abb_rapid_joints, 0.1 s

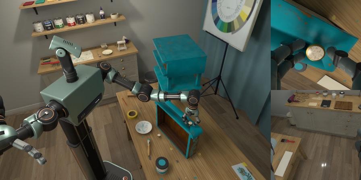R joints 64 101 120 -98 101 -46, 365 -518 861, 77 -39 -50, -47 -88 -4, 126, tips 0 -75 146, 12 74 147, -12 74 147. L joints 57 9 45 5 -102 166, 668 324 333, 0 0 -100, 99 -14 0, 34, tips 0 26 146, 12 -25 147, -12 -25 147. Torso joints 928. Camera 809 -561 1324, -41 67 -62, 88 47 -9
T_ROB_R: MoveAbsJ [63.8,100.7,119.6,-97.9,101.2,-46.3], vmax, fine, tool0;
T_ROB_R: g_MoveTo 126.1;
T_ROB_R: Set_thumb [0.0,-74.9,145.6];
T_ROB_R: Set_index [11.5,73.7,146.7];
T_ROB_R: Set_middle [-11.5,73.7,146.7];
T_ROB_L: MoveAbsJ [57.1,8.9,45.0,5.1,-101.9,165.7], vmax, fine, tool0;
T_ROB_L: g_MoveTo 34.2;
T_ROB_L: Set_thumb [0.0,26.2,145.6];
T_ROB_L: Set_index [11.5,-25.1,146.8];
T_ROB_L: Set_middle [-11.5,-25.2,146.9];
Set_torso [927.8];

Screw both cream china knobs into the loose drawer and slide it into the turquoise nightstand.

T_ROB_R: Set_index [11.5,73.6,146.8];
T_ROB_R: Set_middle [-11.5,73.6,146.8];
T_ROB_L: MoveAbsJ [57.3,8.9,44.6,5.0,-101.8,165.0], vmax, fine, tool0;
T_ROB_L: g_MoveTo 32.0;
T_ROB_L: Set_thumb [0.0,23.7,145.6];
T_ROB_L: Set_index [11.5,-22.6,146.8];
T_ROB_L: Set_middle [-11.5,-22.8,146.9];
